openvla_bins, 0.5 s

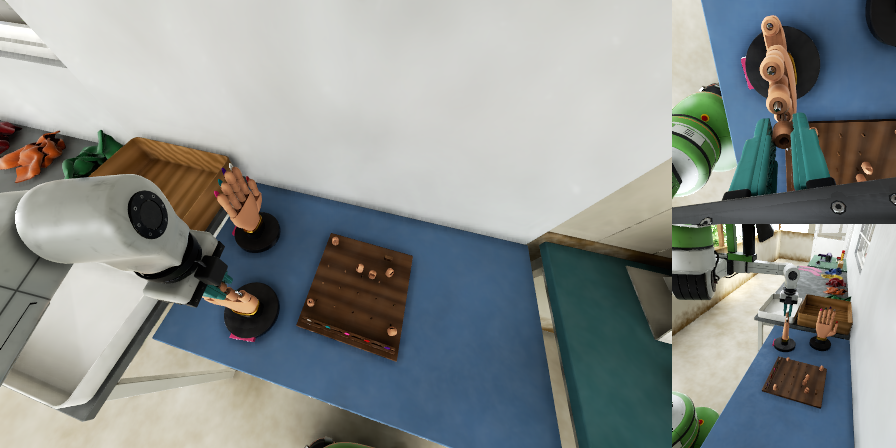R -208 111 398, 0 52 85, 16 -84 51, 18. Base. Head 10 59. Camera 1437, 0 -52 -86

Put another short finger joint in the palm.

128 135 141 128 128 128 89 128 128 128 128 128
